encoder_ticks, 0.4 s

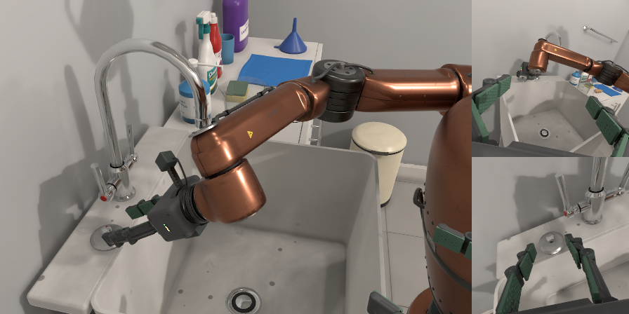R joints 117 3 -70 46 -139 83 78, 805 214 367, 81 -14 -57, -17 -99 0, 61. L joints 15 44 80 138 -68 88 -3, 363 344 533, 83 -56 -7, -56 -83 -2, 138. Torso joints 187. Camera 483 705 929, 18 -78 -60, -97 -22 0
3378,2082,1257,2570,466,2997,2934,61,2222,2548,2962,3615,1280,3054,2017,138,187

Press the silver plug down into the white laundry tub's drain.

3365,2054,1259,2476,453,2935,2896,40,2222,2548,2962,3615,1280,3054,2017,138,187
